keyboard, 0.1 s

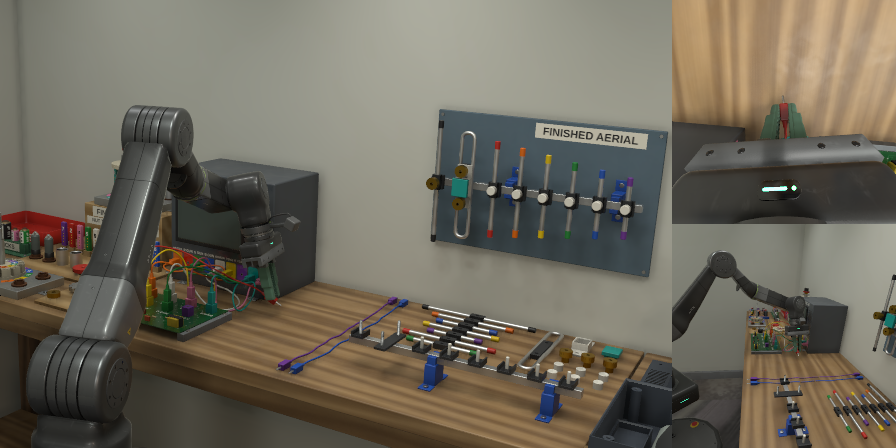R -111 591 1775, 24 97 -6, -36 3 -93, 12. Base. Camera 644, 1 24 97, 100 -4 0

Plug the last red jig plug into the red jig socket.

> a8 r13 w2 i2 q8 l3 x12
